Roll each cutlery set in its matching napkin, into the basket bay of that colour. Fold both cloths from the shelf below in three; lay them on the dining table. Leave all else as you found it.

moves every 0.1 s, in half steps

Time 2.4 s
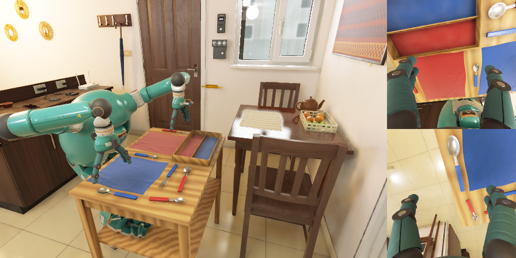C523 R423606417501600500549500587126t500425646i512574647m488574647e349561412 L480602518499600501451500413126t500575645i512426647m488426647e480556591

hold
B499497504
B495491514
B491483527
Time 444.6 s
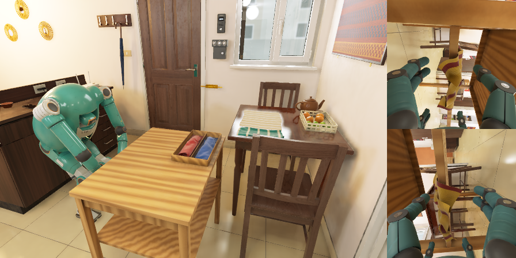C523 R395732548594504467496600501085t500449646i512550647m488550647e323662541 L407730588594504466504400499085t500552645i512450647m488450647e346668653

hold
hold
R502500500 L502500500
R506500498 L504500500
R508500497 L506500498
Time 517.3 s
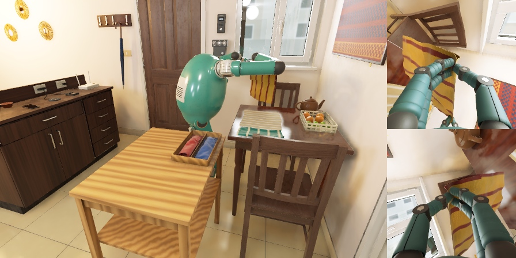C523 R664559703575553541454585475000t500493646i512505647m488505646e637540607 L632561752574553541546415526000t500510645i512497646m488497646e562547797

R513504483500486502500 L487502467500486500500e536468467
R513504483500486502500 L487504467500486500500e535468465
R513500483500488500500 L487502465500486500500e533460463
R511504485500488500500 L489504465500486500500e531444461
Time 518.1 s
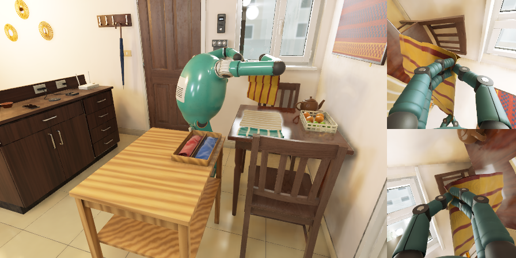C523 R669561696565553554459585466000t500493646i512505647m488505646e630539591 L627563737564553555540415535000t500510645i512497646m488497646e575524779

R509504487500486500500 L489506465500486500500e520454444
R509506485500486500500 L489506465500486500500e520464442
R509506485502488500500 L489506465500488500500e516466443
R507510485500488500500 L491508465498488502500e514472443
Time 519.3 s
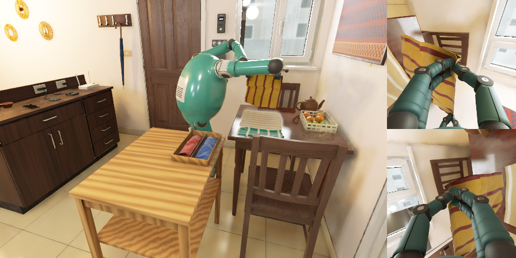C523 R673567687546553571471585455000t500493646i512505647m488505646e620535576 L621569713545553572528415545000t500510645i512497646m488497646e583507740

R503516488500488500500 L493516466500490502500e498492444
R505514488502488500500 L493516466500488500500e493488442
R503520488500490502500 L495520468500490500500e493494442
R503518488500490500500 L495518468500490500500e492496444
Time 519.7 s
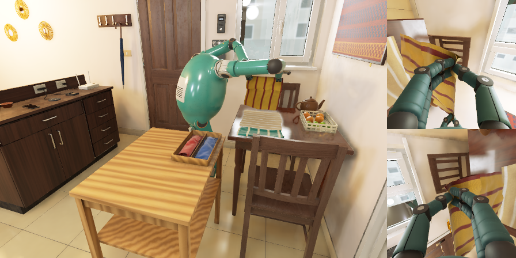C523 R674571685540553575475585453000t500493646i512505647m488505646e618534574 L620572706539552576524415546000t500510645i512497646m488497646e582506727

R501516492500490498500e494482498 L496516470498490500500e492496450
R499520492500492500500e496468502 L496518474498492500500e495504460
R502510494e496472502 L497512482500494500500e494500470
R500504496e498482502 L499504490e494498480
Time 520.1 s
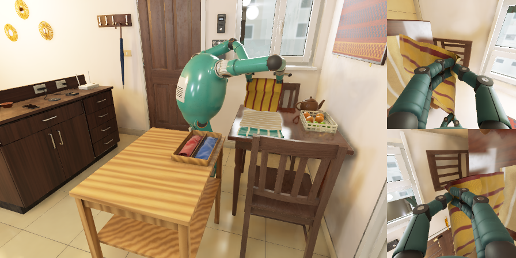C523 R674574683537553577477585452000t500493646i512505647m488505646e617529574 L619576701534553578522415548000t500510645i512497646m488497646e581506717

R498506498 L500504496e497498492
hold
hold
hold
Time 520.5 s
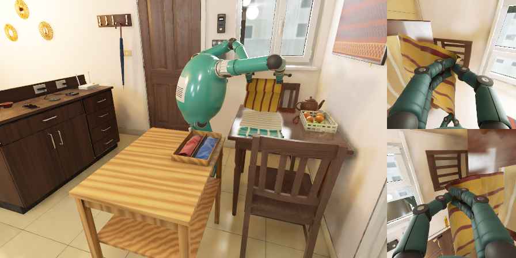C523 R674574683537553577477585452000t500493646i512505647m488505646e617529574 L619576701534553578522415548000t500510645i512497646m488497646e580505716

hold
hold
hold
hold
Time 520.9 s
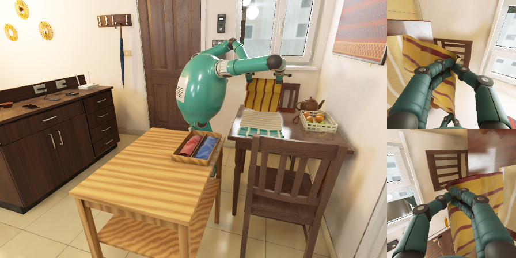C523 R674574683537553577477585452000t500493646i512505647m488505646e617529574 L619576701534553578522415548000t500510645i512497646m488497646e580505716

hold
hold
hold
hold
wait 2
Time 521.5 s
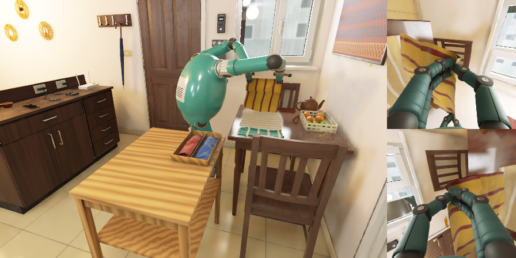C523 R674574683537553577477585452000t500493646i512505647m488505646e617529574 L619576701534553578522415548000t500510645i512497646m488497646e580505716

hold
hold
hold
R500502502 L500502500500498498500e498498494
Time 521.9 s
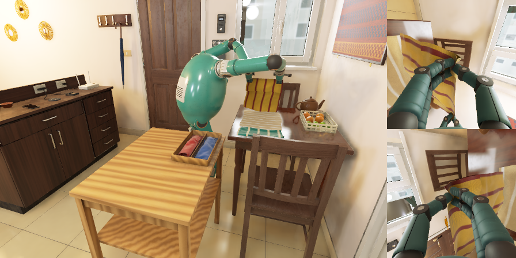C523 R674574683537553577477585452000t500493646i512505647m488505646e617529574 L619576701534553578522415548000t500510645i512497646m488497646e580505716

R502504502 L500506502e493492492
R504506504 L502512506e493492492
R507510508 L503516510e498498494
R509514511 L505520514e500500502
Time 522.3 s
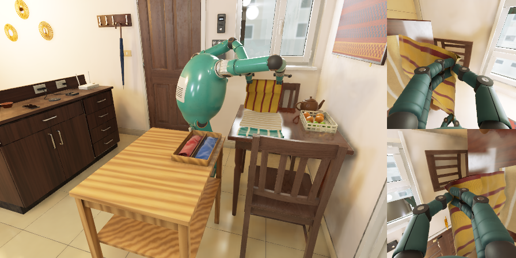C523 R675576684537553577477585452000t500493646i512505647m488505646e618529575 L619578702534553578521415548000t500510645i512497646m488497646e579504715

R509514513 L505520518e504506506
R507512517 L506514520
R508510519500502500500 L508512519
R508510519 L508512521
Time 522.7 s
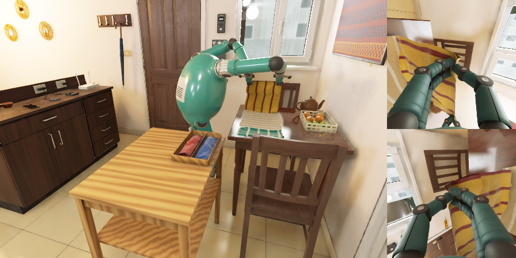C523 R676579689537553576477585452000t500493646i512505647m488505646e621531578 L621582707534553578521415548000t500510645i512497646m488497646e580506717

R510506521 L508508521
R510504523 L506506524
R508506523 L506504524
R508504521 L506504524
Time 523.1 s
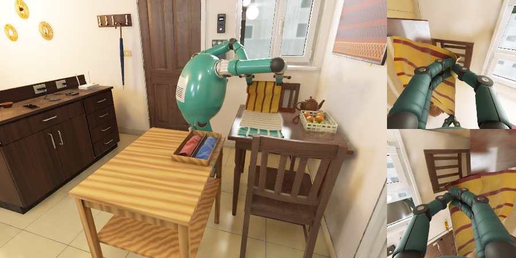C523 R678580694537553576477585452000t500493646i512505647m488505646e625534582 L622583712534553578521415548000t500510645i512497646m488497646e581506720

R508506521 L506506522
R508506521 L508506521
R508508521 L508508523
R508508521 L508508523
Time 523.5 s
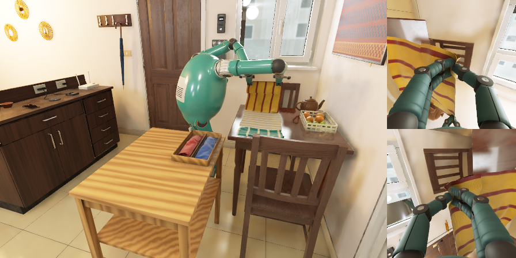C523 R680581699537553576477585453000t500493646i512505647m488505646e627536586 L624585717534553578521415548000t500510645i512497646m488497646e582506724

R508510521 L506508522
R508510521 L506508522
R508510521 L506510522
R507508517 L506508520
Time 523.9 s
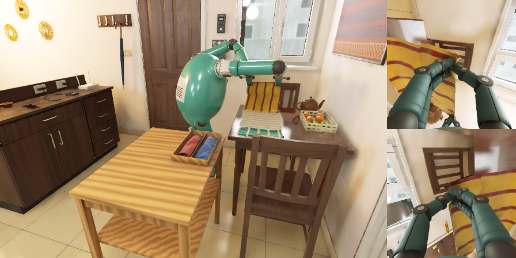C523 R681584704537553576477585453000t500493646i512505647m488505646e630538591 L625587722534553578521415548000t500510645i512497646m488497646e583507727

R507506515 L505506516
R505504512 L505506510
R502504506 L502504506
hold
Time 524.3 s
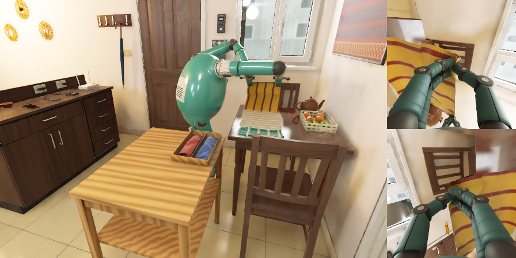C523 R682585706537553576477585452000t500493646i512505647m488505646e631540593 L626588724534553578521415548000t500510645i512497646m488497646e583507729

R500500500
hold
hold
hold
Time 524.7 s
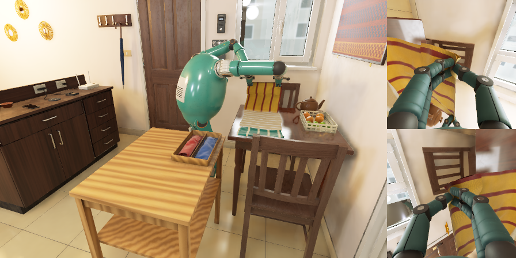C523 R682585706537553576477585453000t500493646i512505647m488505646e631540593 L626588724534553578521415548000t500510645i512497646m488497646e583507729

hold
hold
R502500502 L500500502
R502500504 L500502506
R503502510 L503502510
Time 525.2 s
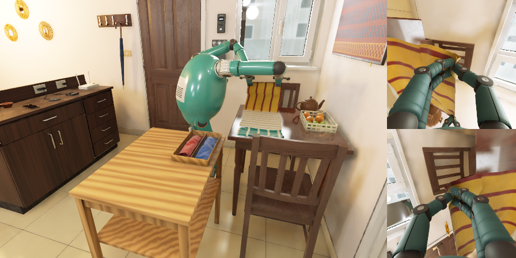C523 R682585706537553576477585453000t500493646i512505647m488505646e632540593 L626588724534553578521415548000t500510645i512497646m488497646e583507729

R503502514e507498513 L503502514
R503502518 L503502518e499494508
R505502518498502500500 L505502518
R505502518 L505502516
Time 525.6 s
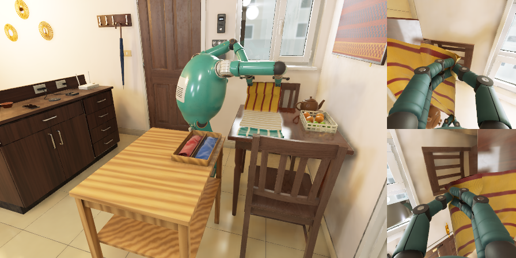C523 R683585710538554576476584452000t500493646i512505647m488505646e633540597 L628589728534553578521415548000t500510645i512497646m488497646e583507731

R503502516 L503502514
R503502510 L503502512498500502500
R502500506 L503500508
L500500502500500500500
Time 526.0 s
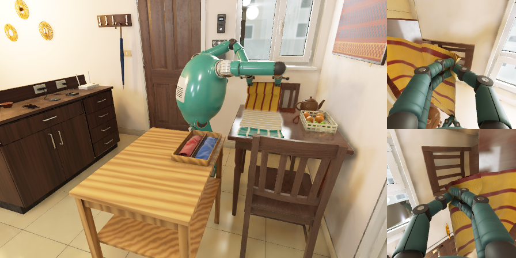C523 R684586712538554576476584452000t500493646i512505647m488505646e634541599 L628589730534554577522416549000t500510645i512497646m488497646e583506734

hold
L500500500
hold
hold
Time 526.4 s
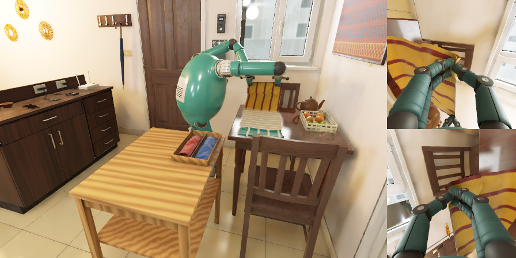C523 R684586712538554576476584452000t500493646i512505647m488505646e634541599 L628589730534553578521415549000t500510645i512497646m488497646e583506733

hold
hold
hold
hold
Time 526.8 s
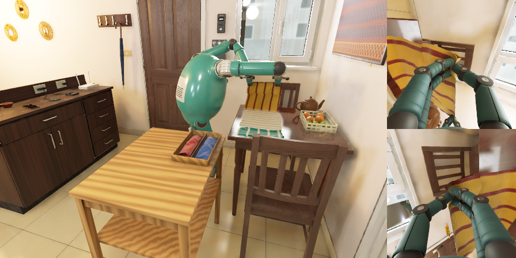C523 R684586712538554576476584452000t500493646i512505647m488505646e634541599 L628589730534553578521415549000t500510645i512497646m488497646e583506733

hold
hold
hold
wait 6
R500502502 L500502502
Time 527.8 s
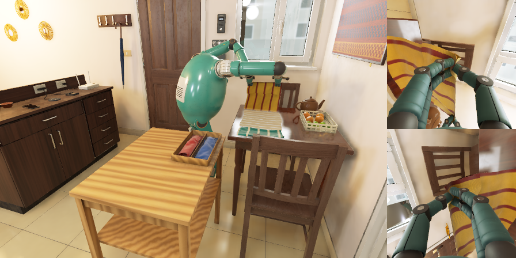C523 R684586712538554576476584452000t500493646i512505647m488505646e634541599 L628589730534553578521415549000t500510645i512497646m488497646e583506733

R502506506 L500506504
R503512510 L503512508
R505518512 L505516512
R505522514 L505520516
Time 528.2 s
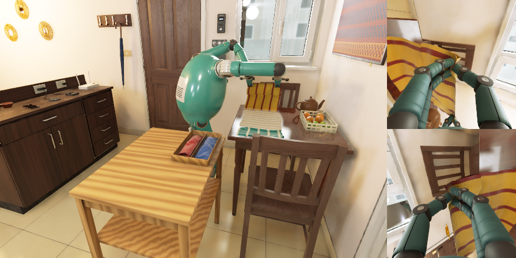C523 R684589715538554576476584452000t500493646i512505647m488505646e635543601 L629592732534553578521415549000t500510645i512497646m488497646e584508734

R505526518502502500500 L505524518
R505526518 L505524518
R505526518 L505524518
R507526517500500498500 L507524517
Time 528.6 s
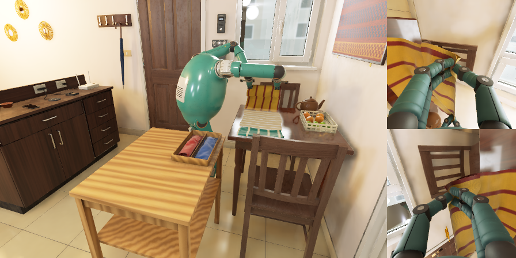C523 R685594718538553576476585453000t500493646i512505647m488505646e636547605 L630597736534553578521415549000t500510645i512497646m488497646e585511736

R505526518 L505524518
R505524518 L505524518
R507526517 L505524518
R505528516 L505524516
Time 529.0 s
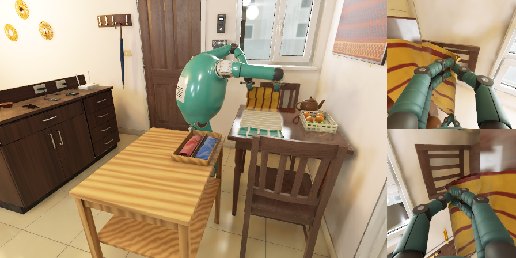C523 R687599722538553576476585453000t500493646i512505647m488505646e637551610 L631602739534553578521415549000t500510645i512497646m488497646e586515738

R505526516 L505526518
R505526518 L505526518e504514500
R507526517 L505524516
R505526516 L505524516
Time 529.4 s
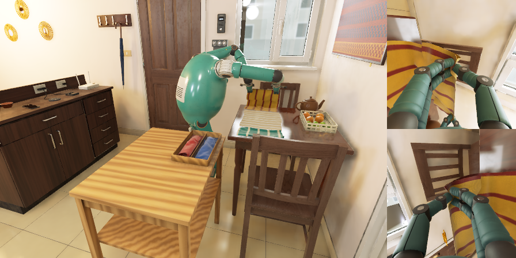C523 R688606726538553576476585453000t500493646i512505647m488505646e638555614 L632608744534553578521415549000t500510645i512497646m488497646e587519739

R505528516 L505526518
R505526516 L505526518
R505526516 L505526516
R505526516 L505524516
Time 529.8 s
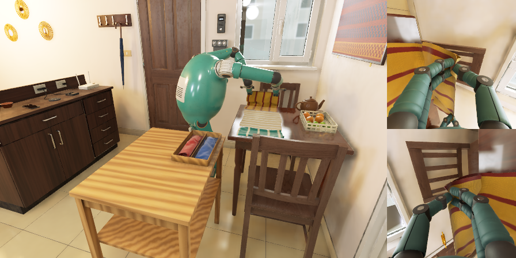C523 R689611729538553576476585453000t500493646i512505647m488505646e638559619 L634614747534553578521415549000t500510645i512497646m488497646e588523741

R505526516 L505524516
R505522514 L505522516
R505520512 L505520512
R503514510 L503514508
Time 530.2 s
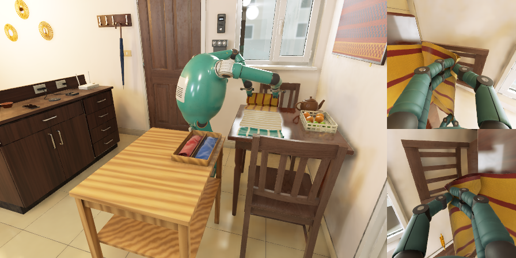C523 R690617733538553576476585453000t500493646i512505647m488505646e637562624 L635619750534553578521415549000t500510645i512497646m488497646e589527742

R502508506 L500508504
L500504502
R500502500
hold
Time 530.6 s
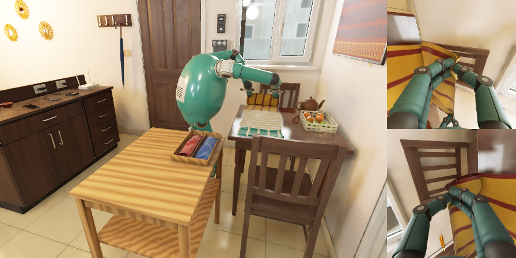C523 R690617733539553576476585453000t500493646i512505647m488505646e637562625 L635620751534553578521415549000t500510645i512497646m488497646e589528742

hold
hold
hold
hold
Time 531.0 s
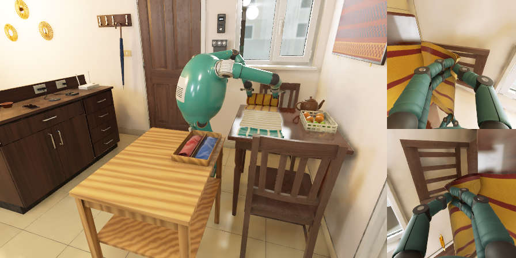C523 R690618733539553576476585453000t500493646i512505647m488505646e637562625 L635620751534553578521415549000t500510645i512497646m488497646e589528742

hold
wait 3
R500500498
R498500496 L500500498
R497500492 L498500494
